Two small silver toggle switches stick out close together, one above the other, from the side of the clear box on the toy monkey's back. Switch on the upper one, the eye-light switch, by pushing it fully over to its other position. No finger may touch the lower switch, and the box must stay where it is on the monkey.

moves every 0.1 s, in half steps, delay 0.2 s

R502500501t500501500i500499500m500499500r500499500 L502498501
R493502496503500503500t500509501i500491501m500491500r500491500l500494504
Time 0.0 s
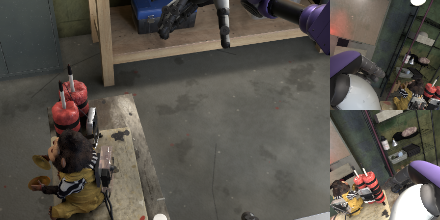C547 R529729544477558422405502530168t526481716i537682718m507683719r478684713l451681680e608775670 L528722374469553579595513528168t526518716i537318718m507317719r478316713l451319680e646789298

R476510488507500511500t500512501i500486501m500488500r500488500l500491505
R456518475512500520500t500515501i500487500m500488500r500488500l500493504 L504498499
R439526465516500527500t500513500i500489500m500488500r500488500
R435530460517502531500t500513500i500488500m500488500r500488500l501492503
R441530458517502533500t500513500i500487500m500488500r500488500l501493503
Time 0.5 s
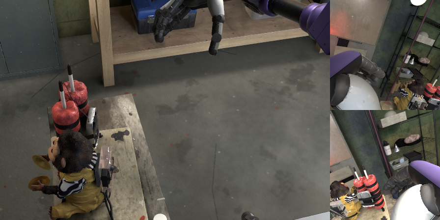C547 R519733539471562427405488528141t526499718i537665719m507668719r478669713l451672685e608771672 L528722374469553579595513528168t526518716i537318718m507317719r478316713l451319680e647789298

R451528458517502533500t500513500i500488500m500488500r500488500
R457526456515502533500t500512500i500488500m500488500r500488500l500493503
R464526454516502535500t500510500i500488500m500488500r500488500l500485504
R470526452518502535500t500510500i500488500m500488500r500488500l500480503
R477526448517500533500t500509500i500488500m500488500r500488500l500485501
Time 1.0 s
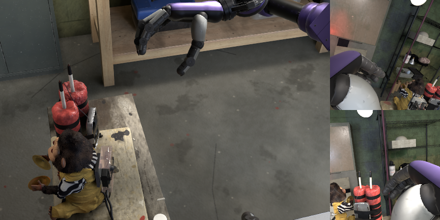C547 R503742527453564439413456522102t526518718i537645719m507648719r478649713l452658690e599774666 L528722373469553579595513528168t526518716i537318718m507317719r478316713l451319680e647789298

R481524447517498531500t500509500i500488500m500488500r500488500l500490500
R485524446517498531500t500509500i500488500m500488500r500488500l500489500
R490524447517498531500t500509500i500488500m500488500r500488500l500489500
R493526444517498531500t500509500i500495500m500489500r500489500l500489500
R497524443519498530500t500509500i500496500m500495500r500495500l500496500e485562446
